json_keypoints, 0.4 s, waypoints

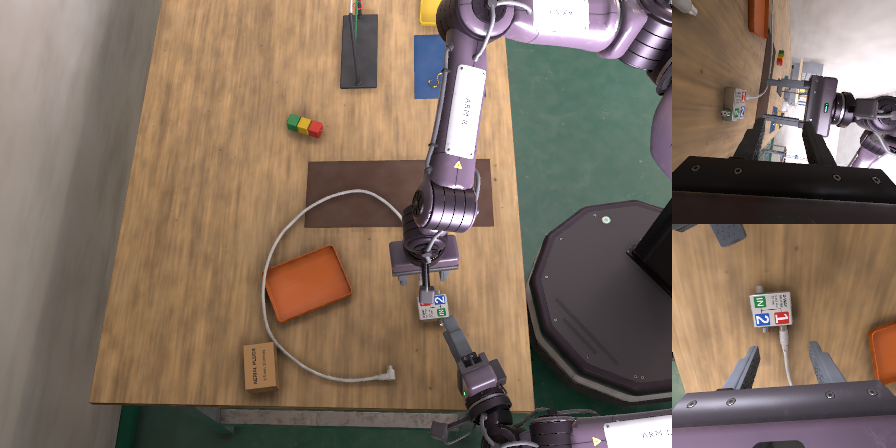R 545 -202 824, 0 0 -100, 86 -52 0, 60. L 580 -86 866, -27 -96 -12, -2 -12 99, 46. Camera 846 140 2024, -18 -39 -90, -80 59 -10
{"right": {"points": [545.3, -202.2, 943.6, 510.9, -181.2, 823.7, 579.3, -222.7, 823.5]}, "left": {"points": [612.2, 28.8, 880.7, 579.6, -90.0, 898.4, 580.9, -81.9, 833.4]}}

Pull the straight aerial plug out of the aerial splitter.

{"right": {"points": [545.4, -202.4, 943.8, 510.9, -181.3, 823.9, 579.4, -222.8, 823.6]}, "left": {"points": [619.1, 19.7, 847.8, 585.9, -95.5, 880.9, 586.2, -95.8, 815.4]}}
